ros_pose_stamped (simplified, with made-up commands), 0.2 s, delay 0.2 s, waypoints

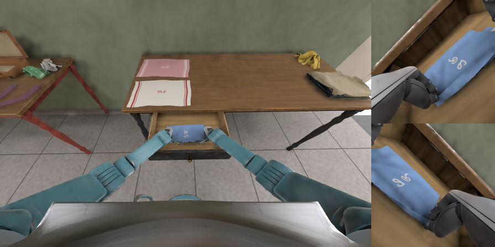R 516 -136 672, -2 0 -100, 100 3 -2, 0, tips 15 32 124, 21 45 124, 4 44 123. L 509 100 672, -2 0 -100, -100 -3 2, 0, tips 13 -43 123, 22 -48 125, 4 -44 123. Base. Head 0 55. Camera 124 0 1400, 57 0 -82, 0 -100 0
right_pose: {position: {x: 0.5162, y: -0.1355, z: 0.6717}, orientation: {x: -0.696, y: -0.718, z: 0.008, w: 0.009}}
right_gripper: {position: 0.0000}
right_thumb: {thumb_x: 0.0150, thumb_y: 0.0316, thumb_z: 0.1237}
right_index: {index_x: 0.0207, index_y: 0.0453, index_z: 0.1238}
right_middle: {middle_x: 0.0041, middle_y: 0.0442, middle_z: 0.1233}
left_pose: {position: {x: 0.5090, y: 0.1000, z: 0.6715}, orientation: {x: 0.716, y: -0.698, z: -0.008, w: 0.009}}
left_gripper: {position: 0.0000}
left_thumb: {thumb_x: 0.0133, thumb_y: -0.0432, thumb_z: 0.1227}
left_index: {index_x: 0.0221, index_y: -0.0479, index_z: 0.1249}
left_middle: {middle_x: 0.0037, middle_y: -0.0441, middle_z: 0.1229}
base: {forward: 0.0000, left: 0.0000, turn_left: 0.000}
head: {pan: -0.001, tilt: 0.960}

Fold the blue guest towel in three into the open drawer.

right_pose: {position: {x: 0.5121, y: -0.1365, z: 0.6732}, orientation: {x: -0.695, y: -0.719, z: 0.005, w: 0.003}}
right_gripper: {position: 0.0209}
right_thumb: {thumb_x: 0.0150, thumb_y: 0.0247, thumb_z: 0.1242}
right_index: {index_x: 0.0207, index_y: 0.0660, index_z: 0.1258}
right_middle: {middle_x: 0.0041, middle_y: 0.0682, middle_z: 0.1259}
left_pose: {position: {x: 0.5054, y: 0.1000, z: 0.6737}, orientation: {x: 0.716, y: -0.698, z: -0.005, w: 0.007}}
left_gripper: {position: 0.0218}
left_thumb: {thumb_x: 0.0153, thumb_y: -0.0242, thumb_z: 0.1246}
left_index: {index_x: 0.0221, index_y: -0.0671, index_z: 0.1264}
left_middle: {middle_x: 0.0033, middle_y: -0.0676, middle_z: 0.1264}
base: {forward: 0.0005, left: 0.0003, turn_left: 0.000}
head: {pan: -0.001, tilt: 0.955}
